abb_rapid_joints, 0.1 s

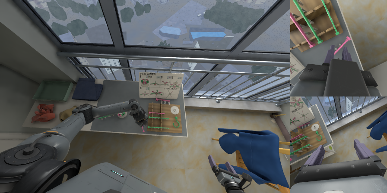R joints -44 6 50 127 -61 -24 -142, 257 -447 307, 68 4 -73, 3 -100 -3, 94. L joints 27 28 -64 95 -71 -42 25, 312 71 160, -6 -20 -98, -96 29 0, 28. Torso joints 658. Base. Head 22 67. Camera 214 22 1007, 36 15 -92, 37 -93 0
T_ROB_R: MoveAbsJ [-44.0,6.5,50.0,126.9,-60.5,-23.8,-141.9], vmax, fine, tool0;
T_ROB_R: g_MoveTo 94.0;
T_ROB_L: MoveAbsJ [26.8,28.3,-63.6,94.6,-71.2,-42.3,24.5], vmax, fine, tool0;
T_ROB_L: g_MoveTo 27.7;
Set_torso [658.1];
Set_base [0.0,0.0,0.0];
Set_head [22.0,67.1];

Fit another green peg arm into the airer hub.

T_ROB_R: MoveAbsJ [-44.0,6.5,50.1,126.9,-60.6,-23.8,-141.8], vmax, fine, tool0;
T_ROB_L: MoveAbsJ [24.3,26.8,-61.8,94.1,-66.5,-43.0,28.7], vmax, fine, tool0;
Set_base [0.0,0.2,0.0];
